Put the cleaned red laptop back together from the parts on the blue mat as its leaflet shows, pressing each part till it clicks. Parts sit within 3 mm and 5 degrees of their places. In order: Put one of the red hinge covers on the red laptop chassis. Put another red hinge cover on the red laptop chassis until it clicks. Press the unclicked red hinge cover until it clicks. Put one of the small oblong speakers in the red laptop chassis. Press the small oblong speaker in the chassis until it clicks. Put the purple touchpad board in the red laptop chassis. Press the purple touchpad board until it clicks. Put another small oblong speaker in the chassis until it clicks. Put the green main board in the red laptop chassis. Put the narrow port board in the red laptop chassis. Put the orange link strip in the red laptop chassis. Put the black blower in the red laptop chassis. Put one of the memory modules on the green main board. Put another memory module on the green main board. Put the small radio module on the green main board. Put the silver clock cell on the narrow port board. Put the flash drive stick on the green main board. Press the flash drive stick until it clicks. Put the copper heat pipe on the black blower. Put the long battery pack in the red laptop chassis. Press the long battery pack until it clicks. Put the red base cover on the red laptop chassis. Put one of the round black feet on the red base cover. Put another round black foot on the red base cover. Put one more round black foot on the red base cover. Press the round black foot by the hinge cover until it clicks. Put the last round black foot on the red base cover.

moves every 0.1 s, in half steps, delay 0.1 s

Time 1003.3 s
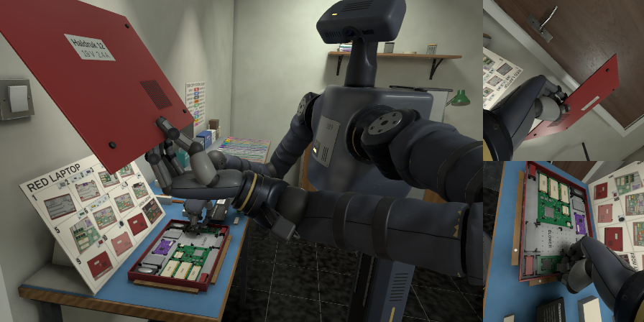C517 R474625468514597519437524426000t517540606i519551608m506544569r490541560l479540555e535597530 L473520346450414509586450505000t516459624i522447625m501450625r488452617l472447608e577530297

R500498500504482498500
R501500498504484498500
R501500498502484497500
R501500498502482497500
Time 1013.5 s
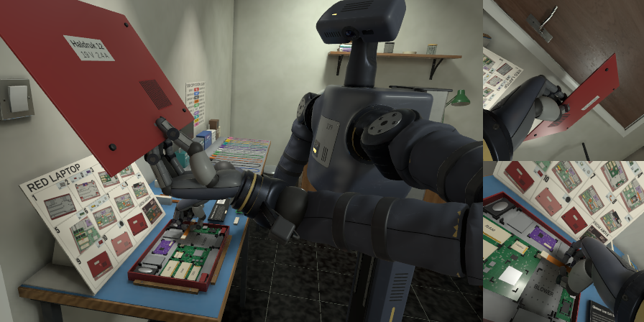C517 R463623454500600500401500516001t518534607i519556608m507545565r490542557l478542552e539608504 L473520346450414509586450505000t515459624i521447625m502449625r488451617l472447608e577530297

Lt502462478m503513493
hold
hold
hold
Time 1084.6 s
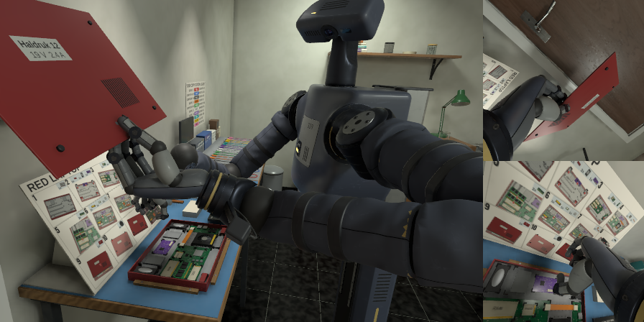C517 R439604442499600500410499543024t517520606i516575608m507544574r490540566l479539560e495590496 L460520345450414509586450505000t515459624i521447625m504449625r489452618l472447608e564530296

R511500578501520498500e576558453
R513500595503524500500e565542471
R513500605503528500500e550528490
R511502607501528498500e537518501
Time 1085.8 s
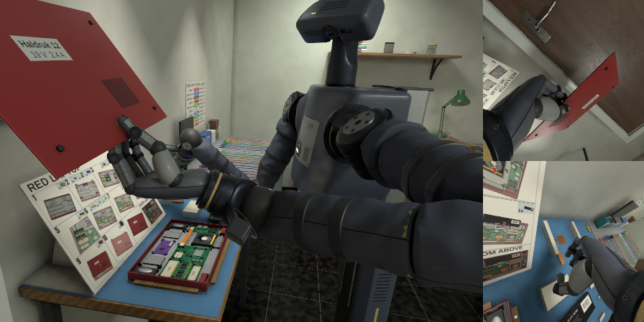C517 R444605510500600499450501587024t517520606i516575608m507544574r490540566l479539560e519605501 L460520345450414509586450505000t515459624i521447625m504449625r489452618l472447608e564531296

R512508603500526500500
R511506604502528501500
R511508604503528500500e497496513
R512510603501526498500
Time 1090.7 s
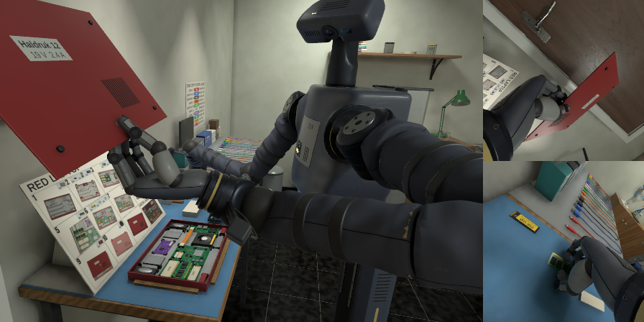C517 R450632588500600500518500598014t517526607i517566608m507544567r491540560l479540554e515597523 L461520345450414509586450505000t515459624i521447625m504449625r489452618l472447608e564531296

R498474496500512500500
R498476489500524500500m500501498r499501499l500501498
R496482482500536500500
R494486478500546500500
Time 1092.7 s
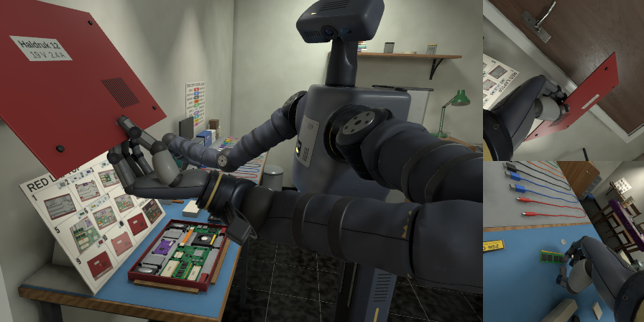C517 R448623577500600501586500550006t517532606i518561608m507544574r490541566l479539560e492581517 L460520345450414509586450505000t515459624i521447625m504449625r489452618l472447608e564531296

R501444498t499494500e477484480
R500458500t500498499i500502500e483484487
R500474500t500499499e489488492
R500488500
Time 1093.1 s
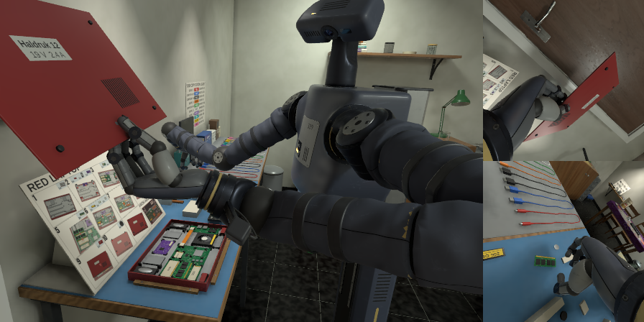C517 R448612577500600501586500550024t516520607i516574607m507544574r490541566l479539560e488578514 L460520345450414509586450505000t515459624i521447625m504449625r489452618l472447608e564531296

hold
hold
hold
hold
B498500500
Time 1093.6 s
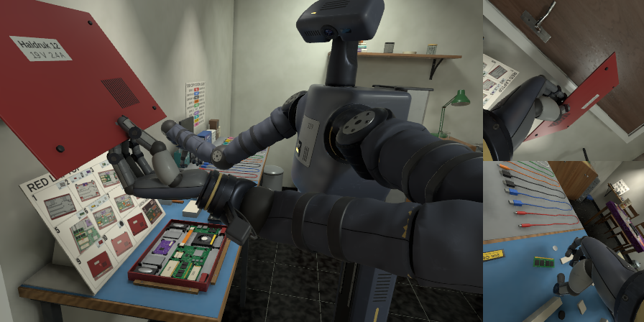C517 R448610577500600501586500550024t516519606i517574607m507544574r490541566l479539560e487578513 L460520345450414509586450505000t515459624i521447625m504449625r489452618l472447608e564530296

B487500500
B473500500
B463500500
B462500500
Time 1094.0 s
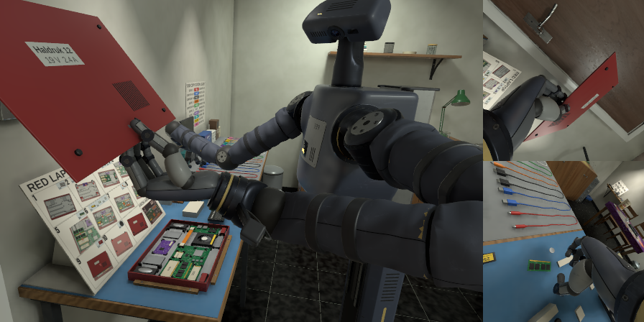C517 R458611577501600501586499550024t516519606i517574607m507544574r490541566l479539560e497578514 L470520346450414509586450505000t515459624i521447625m504449625r489452618l472447608e574531297

B472500500
B488500500
hold
hold
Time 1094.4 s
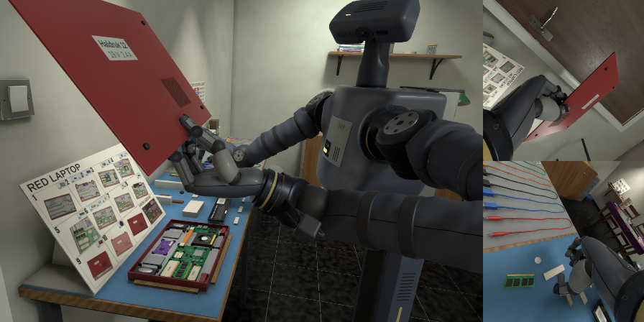C517 R466610578500600501586500550024t516519606i517574607m507544574r490541566l479539560e505578515 L478520347450414509586450505000t515459624i521447625m504449625r489452618l472447608e582530298

hold
hold
hold
hold
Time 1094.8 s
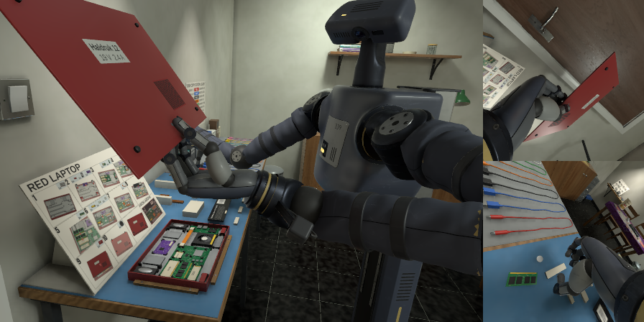C517 R466610578500600501586500550024t516519606i517574607m507544574r490541566l479539560e505578515 L478519347450414509587450505000t515459624i521447625m504449625r489452618l472447608e582531298

hold
hold
hold
R500496500500488500500e500504490
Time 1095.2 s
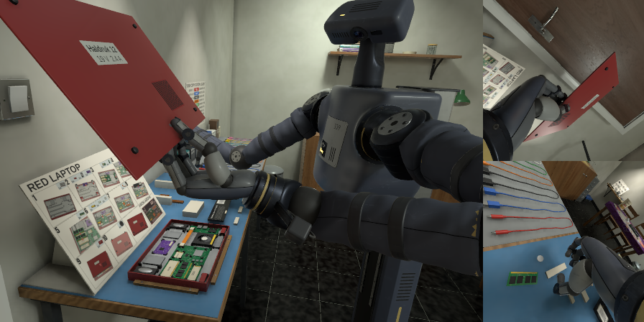C517 R465610578500600501586499550024t516519606i517574607m507544574r490541566l479539560e505578515 L478520347450414509586450505000t515459624i521447625m504449625r489452618l472447608e582530298

R496494502498476499500e499508479 Lt502462477m501512494
R493494502498462499500e501516476
R492496504497452498500
R491498506497446498500
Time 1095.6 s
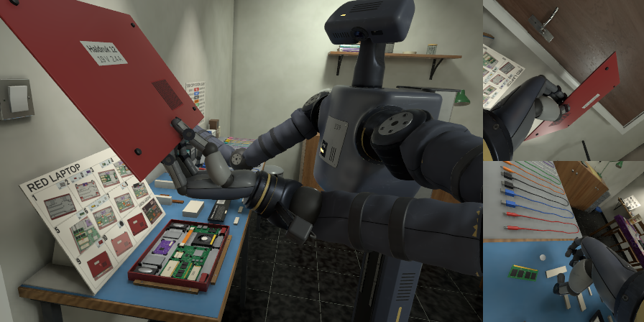C517 R464609578501600499570500572024t516519606i517574607m507544574r490541566l479539560e506581511 L478520347450414509586450505000t515459624i521447625m505449625r489452618l472447608e582531298

R491498506500442497500
R492498504500442497500
R490500503498442496500
R489500504498442496500
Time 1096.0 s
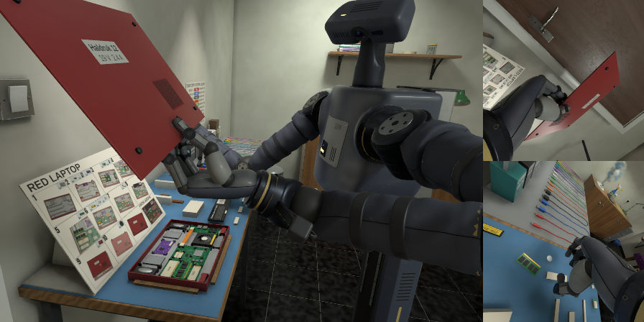C517 R462609579505600499532500595024t516519606i517574607m507544574r490541566l479539560e512588510 L478520347450414509586450505000t515459624i521447625m505449625r489452618l472447608e582531298

R489500504500442497500
R491500506500442497500
R492502504500442497500
R492502504500442497500
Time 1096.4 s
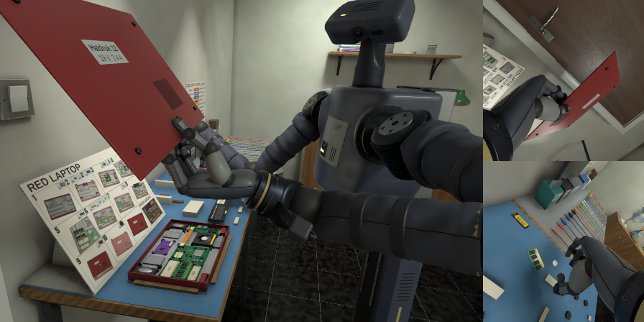C517 R460609580507600501493500600024t516519606i517574607m507544574r490541566l479539560e517592511 L478520347450414509586450505000t515459624i521447625m505449625r489452618l472447608e582531298

R490502503501442496500
R490502503502442497500
R492504504502442497500
R492504504501442498500
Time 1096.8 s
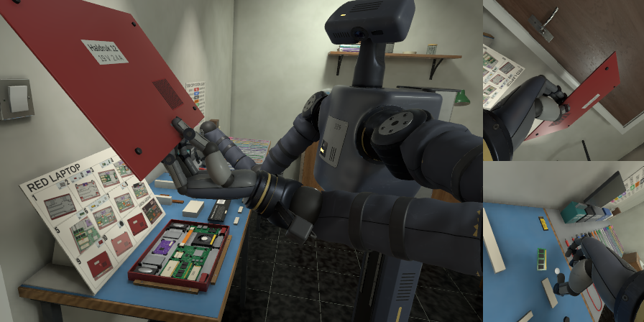C517 R457610581509599506450500587024t516519606i517574607m507544574r490541566l479539560e523595514 L478520347450414509586450505000t515459624i521447625m505449625r489452618l472447608e582530298

R492504504501442498500
R492504504502442497500
R492506504502442497500
R492508504503442500500
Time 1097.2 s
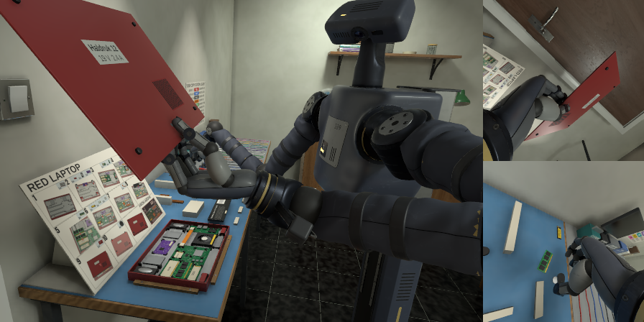C517 R455611582508599512415500552024t516519606i517574607m507544574r490541566l479539560e531597523 L478520347450414509586450505000t515459624i521447625m505449625r489452618l472447608e582530298

R492506504503442500500
R493506502503442500500
R493508502503442500500
R494510505503442500500
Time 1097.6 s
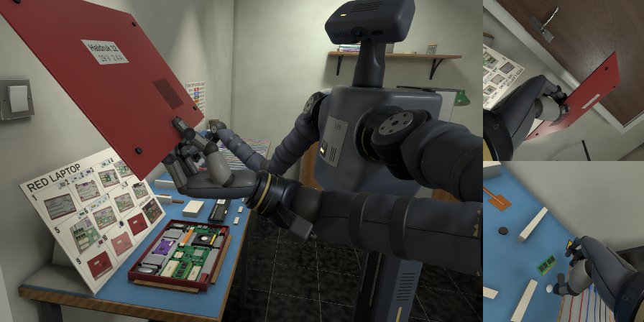C517 R453612583502599517400500510024t516519606i517574607m507544574r490541566l479539560e535594531 L478520347450414509586450505000t515459624i521447625m505449625r489452618l472447608e582530298

R492510504503442500500
R492512504503442500500
R494514505503442502500
R494514505503440502500e487470527
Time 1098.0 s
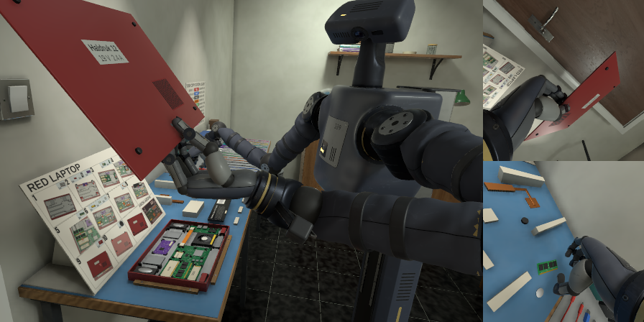C517 R451614583495598519404501471024t516519606i517574607m507544574r490541566l479539560e535590538 L478520347450414509586450505000t515459624i521447625m505449625r489452618l472447608e582530298

R494516505503440502500
R492520504503444502500
R494526505503446502500
R494532505503454502500
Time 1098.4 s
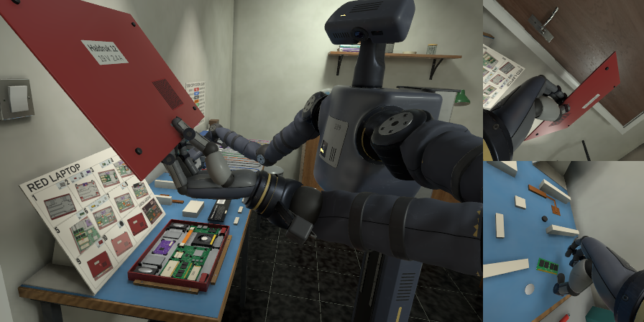C517 R449619584485597517426500433024t516519606i517574607m507544574r490541566l479539560e531582544 L478520347450414509586450505000t515459624i521447625m505449625r489452618l472447608e582531298

R495534504502464501500
R499532502502478501500
R500526500
R501514498
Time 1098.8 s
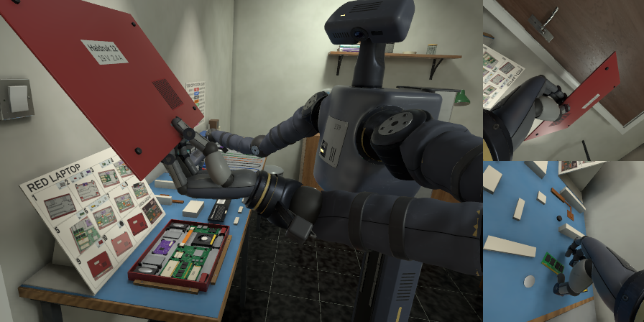C517 R448626585480597514443500418024t516519606i517574607m507544574r490541566l479539560e525574547 L478520347450414509586450505000t515459624i521447625m505449625r489452618l472447608e582531298

R500504500500500500500
hold
hold
hold
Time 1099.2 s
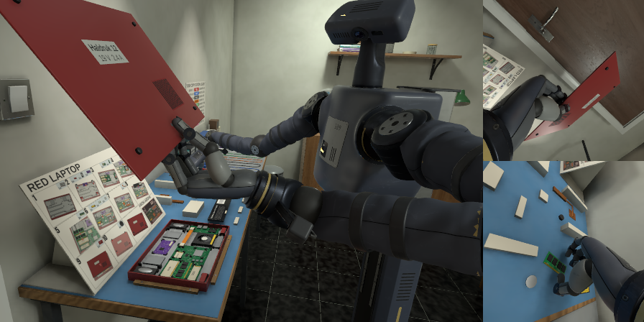C517 R448627585480597514444500417024t516519606i517574607m507544574r490541566l479539560e525574547 L478520347450414509586450505000t515459624i521447625m505449625r489452618l472447608e582531298

R503510500
R504520498
R501522498
R500516500499500502500
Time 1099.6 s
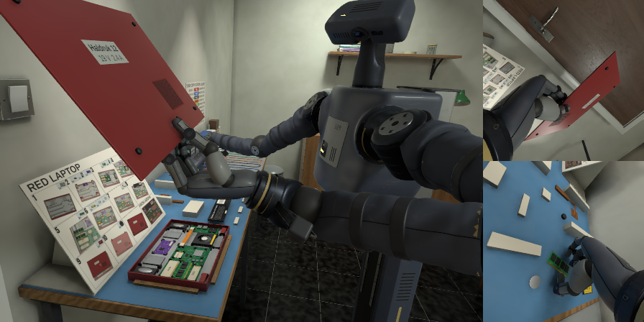C517 R448631584480597514443500418024t516519606i517574607m507544574r490541566l479539560e525574547 L478520347450414509586450505000t515459624i521447625m505449625r489452618l472447608e582531298

R500508500 Li498520490
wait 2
R500502500
Ri500500501
R500504500
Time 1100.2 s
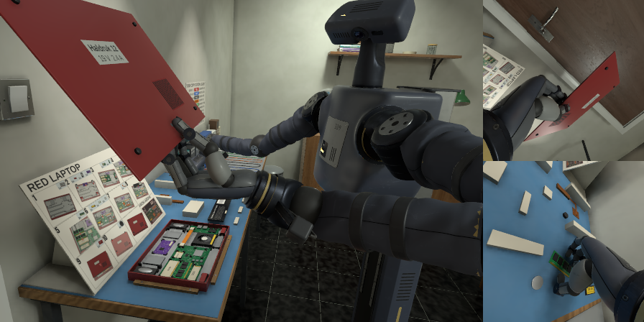C517 R448631584479597513444499417024t516519606i517574607m507544574r490541566l479539560e524574547 L478520347450414509586450505000t515459624i521447625m505449625r489452618l472447608e582531298

hold
hold
Ri499501501
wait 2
Rt500504500i500496501
Rt501504500
Ri501495500
R502506501t501503500i501495500
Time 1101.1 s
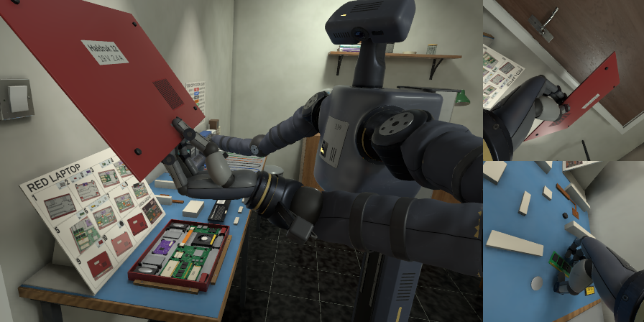C517 R448631584479597513444499417019t517523606i517571607m507544574r490541566l479539560e524574547 L478520347450414509586450505000t515459624i521447625m505449625r489452618l472447608e582531298

Ri500495500
Rt500502500i500496501
Rt500502500i500496501
Rt500503500i500496501
Rt500503500i500495500
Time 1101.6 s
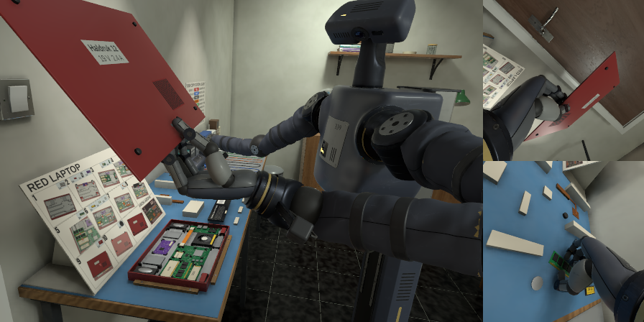C517 R448631584479597513444499417014t517526607i517566608m507544574r490541566l479539560e524574547 L478520347450414509586450505000t515459624i521447625m505449625r489452618l472447608e582531298

Rt500501499i500499499
Rt500503498i501497498m500500497r500500497l500500498
hold
Rt500504499i501495499m500500497r500500497l501500497
Ri501494499m500500497r500500497l501501497
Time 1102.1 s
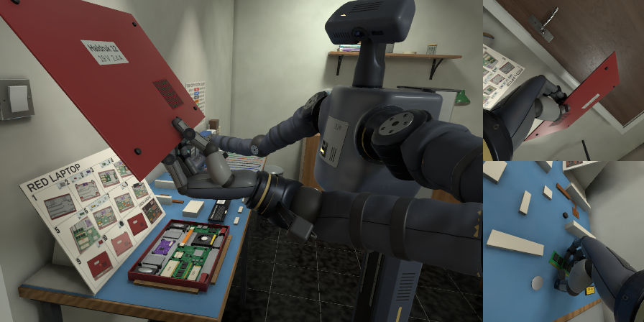C517 R448631584479597513443499418013t517527606i518567607m507544571r490541564l479539558e524574547 L478520347450414509586450505000t515459624i521447625m505449625r489452618l472447608e582531298

Rm500500497r500500497
Rm500500497r500500497l500500498
Rm500500497r500500497l500500498
R502498501
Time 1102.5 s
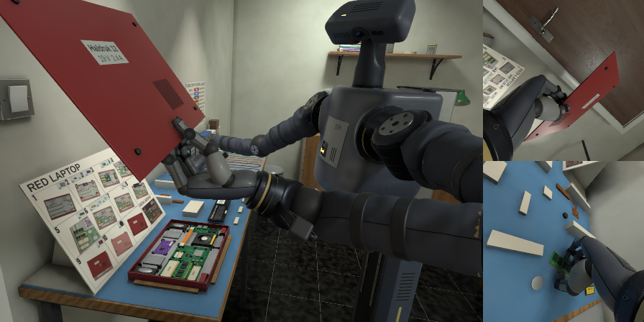C517 R448631584479597513443499418013t517527607i518566607m507544568r490541560l479540555e524574547 L478520347450414509586450505000t515459624i521447625m505449625r489452618l472447608e582531298

R502486501m500500497r500501497l500501498
R500472497499502502500m500500497l500501498
R500464487t500502499i500496499m500501499l500501499
R500466467500506500500i500497499m500500501r499501501l500500501
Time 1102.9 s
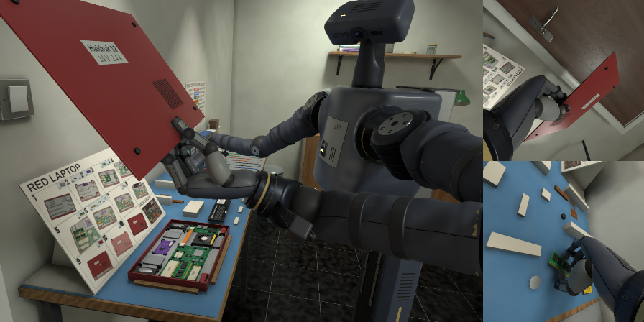C517 R448627584479597513443499418013t517527607i518566608m507544564r490541557l479541552e527576547 L478520347450414509586450505000t515459624i521447625m505449625r489452618l472447608e582531298

R501470443500512500500m500500503r499500502l500500502 Lt503462477m500513492
R504476420500516500500t500502499i500498499r500500502
R503480404500518500500i500498499e535568441
R502486416498516499500t500504501i500496501m499500508r500499507l501498506
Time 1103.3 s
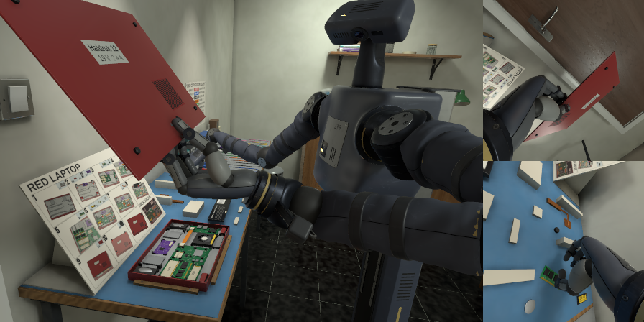C517 R449621570481597515435499424009t517529606i518563607m507544567r490541559l478541554e535590537 L478520347450414509586450505000t515459624i521447625m505449625r489452618l472447608e582531298

R502494458t500504501
Ri500496501
Rt500503500i500495500
R500500500500500500500t500503500i501495500
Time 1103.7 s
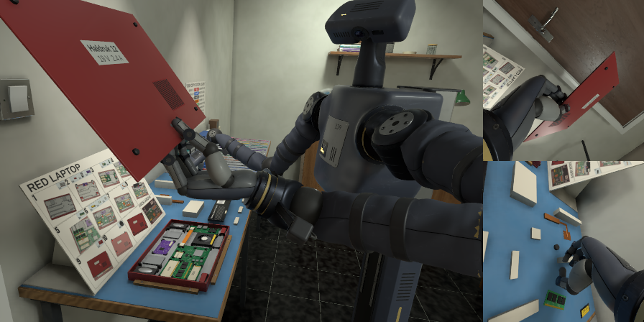C517 R450620562482597516431499427003t517533606i518559608m506544574r490540566l479539559e536593534 L478520347450414509586450505000t515459624i521447625m505449625r489452618l472447608e582530298

Rt500503500i501495500
Rt500503500i501495500
Rt500503500
R500494503t500495500i498509500
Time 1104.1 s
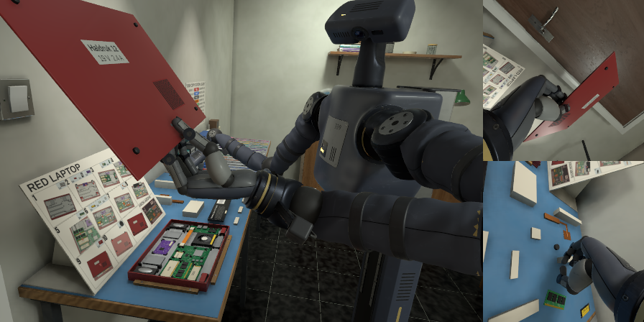C517 R450620561482597516431499427000t517536607i519553608m506544574r490540566l479539560e536593534 L478520347450414509586450505000t515459624i521447625m505449625r489452618l472447608e582530298

R500476503t500486500i498519499
R500456500t499483501i497521499
R500444500
R500444500t499494500
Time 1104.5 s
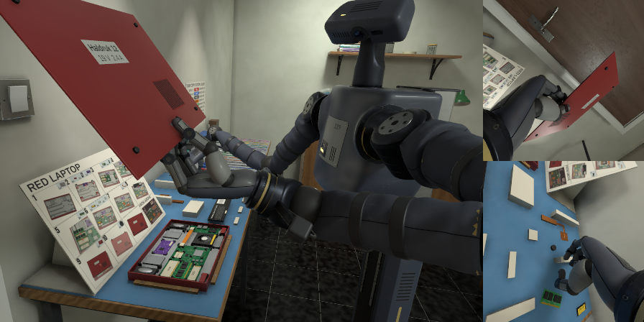C517 R450613562482597516431499427020t517523607i517572608m506544574r490540566l479539560e535591536 L478520347450414509586450505000t515459624i521447625m505449625r489452618l472447608e582530298

R500458500t500498499i500501500
R500474500
R500488500
hold
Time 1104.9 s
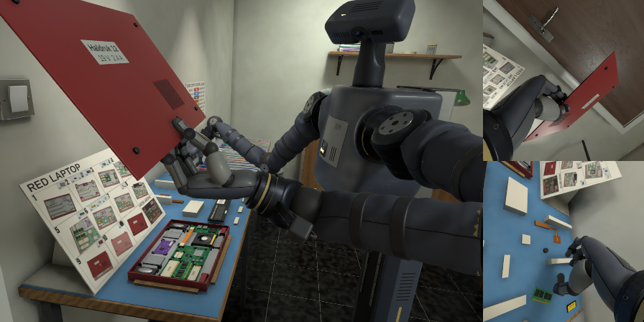C517 R450605562482597516431499427024t517520606i516574608m506544574r490540566l479539560e534589538 L478520347450414509586450505000t515459624i521447625m505449625r489452618l472447608e582530298

hold
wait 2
B502500500
B512500500
B526500500
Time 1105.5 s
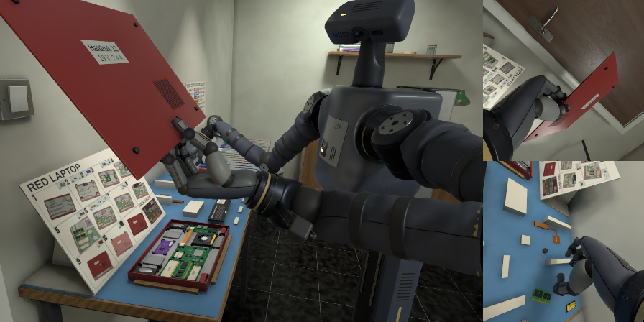C517 R449605562482597516431499427024t517520606i516574608m506544574r490540566l479539560e532589537 L478519347450414509587450505000t515459624i521447625m505449625r489452618l472447608e579530298

B535500500
R490506500 B533500500
B521500500
hold
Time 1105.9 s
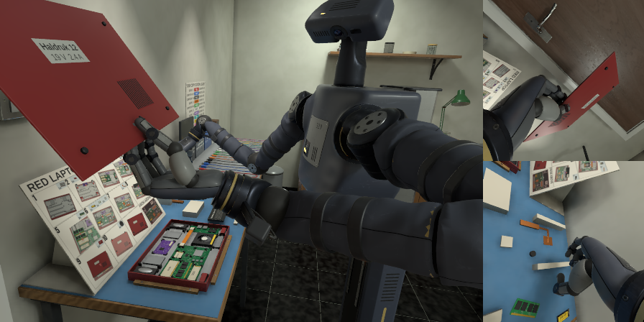C517 R434606560483597516431500427024t517519606i516574608m506544574r490540566l479539560e519589536 L461521345449414509586449505000t515459624i521447625m505449625r489452618l472447608e567530296

hold
hold
hold
hold
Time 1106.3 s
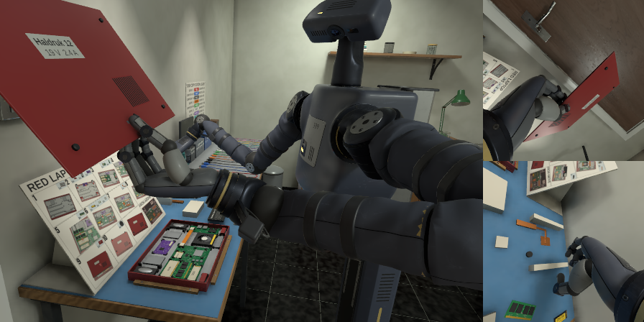C517 R436604560482597516431499427024t517519606i516574608m506544574r490540566l479539560e519589536 L464519346450414509587450505000t515459624i521447625m505449625r489452618l472447608e567530296

hold
hold
hold
hold
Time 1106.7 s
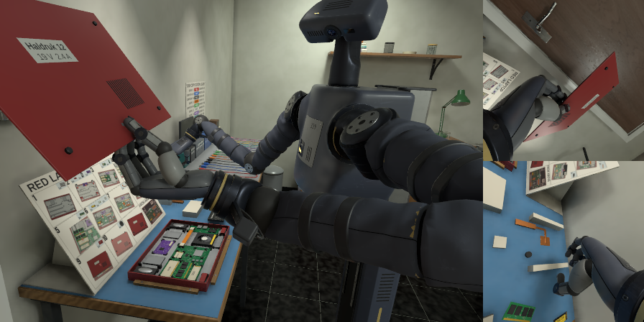C517 R435605560482597516431499427024t517519606i516574608m506544574r490540566l479539560e519589536 L463520345450414509586450505000t515459624i521447625m505449625r489452618l472447608e567530296

hold
R507496513497498498500
R521490529493496492500
R535496547490496490500
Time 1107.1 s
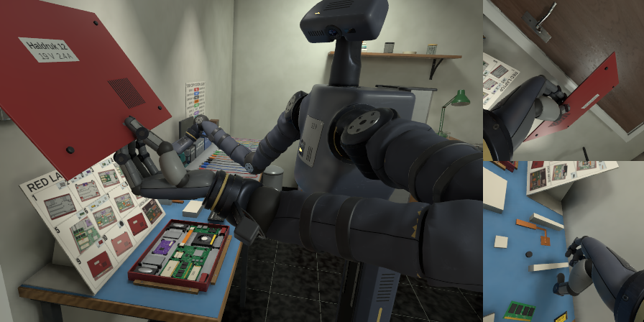C517 R435605561483597515432499427024t517519606i516574608m506544574r490540566l479539560e519589537 L463520345450414509586450505000t515459624i521447625m505449625r489452618l472447608e567530296

R542510560488494486500
R546532565487492485500
R544548561487492485500
R535560550490494487500
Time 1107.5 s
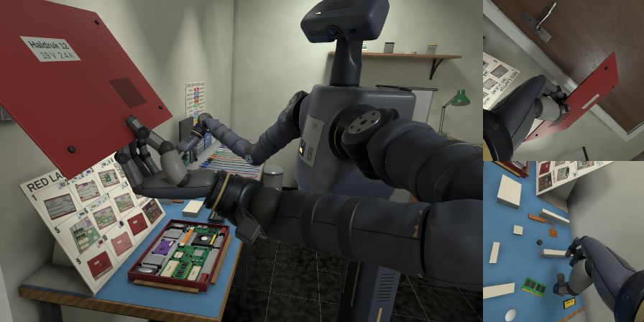C517 R445609575494600505436499423024t517519606i516574608m506544574r490540566l479539560e519580547 L463520345450414509586450505000t515459624i521447625m505449625r489452618l472447608e567530296

R524566534494496491500
R515562519496498495500
R507552510
R502538504501500498500
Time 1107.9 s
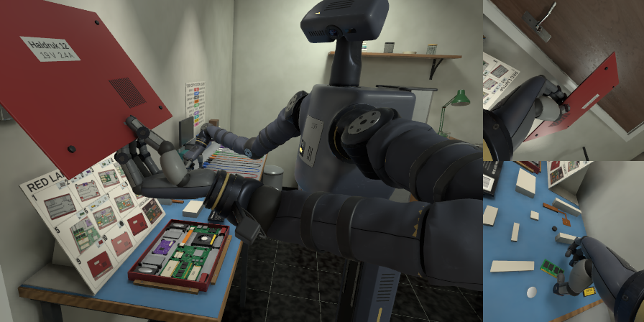C517 R450622581500600500438499422024t517519606i516574608m506544574r490540566l479539560e518576549 L463520345450414509586450505000t515459624i521447625m505449625r489452618l472447608e567530296

R500526500
R500512500
hold
hold
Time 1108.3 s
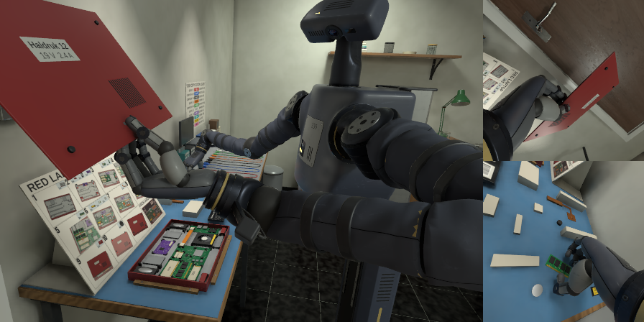C517 R450627582500600500438500422024t517519606i516574608m506544574r490540566l479539560e517577549 L463520345450414509586450505000t515459624i521447625m505449625r489452618l472447608e567530296

hold
hold
R498510499
R496522499499498502500
R496522499
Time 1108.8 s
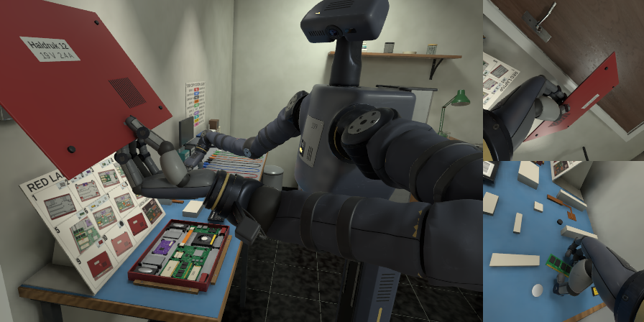C517 R450630581500600500438500421024t517519606i516574608m506544574r490540566l479539560e516576548 L463520345450414509586450505000t515459624i521447625m505449625r489452618l472447608e567530296

R499516502
R500510500
hold
hold
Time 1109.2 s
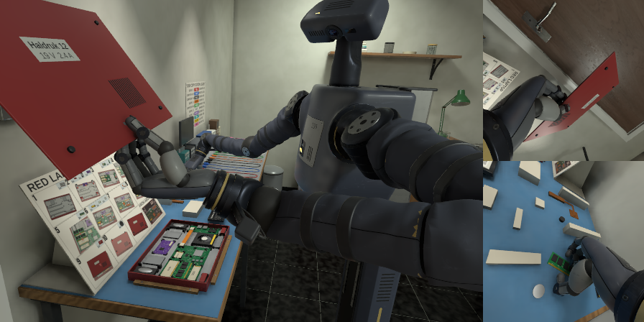C517 R449632582499600500439499421024t517519606i517574607m506544574r490540566l479539560e516576548 L463520345450414509586450505000t515459624i521447625m505449625r489452618l472447608e567530296

hold
R500502500497500500500
hold
R502502501499500502500
Ri500501501
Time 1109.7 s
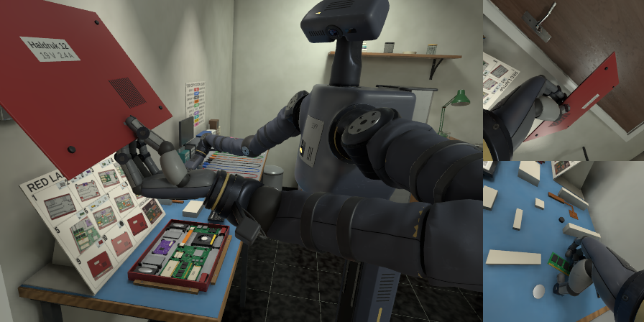C517 R449632581499600498439498421024t516520606i517574607m506544574r490540566l479539560e515575549 L463520345450414509586450505000t515459624i521447625m505449625r489452618l472447608e567530296

hold
R500502500
Rt500503500i500496500
Rt500504500i500495500
hold
Ri501495500
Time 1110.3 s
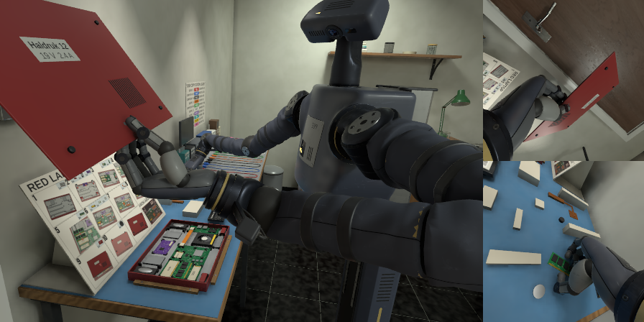C517 R449632581499600498439498421019t516523606i517570607m506544574r490540566l479539560e516575549 L463520345450414509586450505000t515459624i521447625m505449625r489452618l472447608e567530296

Rt501503500i501495500
hold
Rt501503500i500495500
Ri500498500
Rt500501500i500498499m500500499
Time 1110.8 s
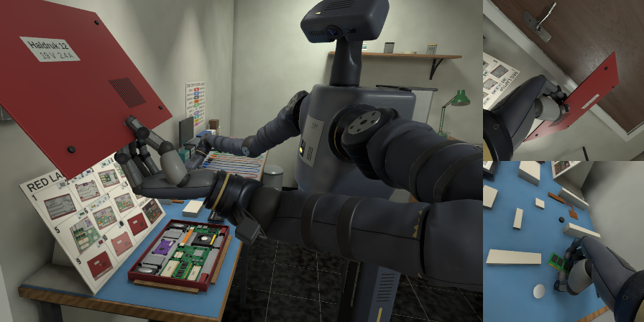C517 R449632581499600498439498421014t517525606i518566608m506544574r490540566l479539560e516575549 L463520345450414509586450505000t515459624i521447625m505449625r489452618l472447608e567530296

Rt500503499i500496498m501500497r500500497l500500498
R500502500l501500497
Rt500504499i501494498m500500497r500500497
Rm500500497r500500497l501501497
Rm500500497
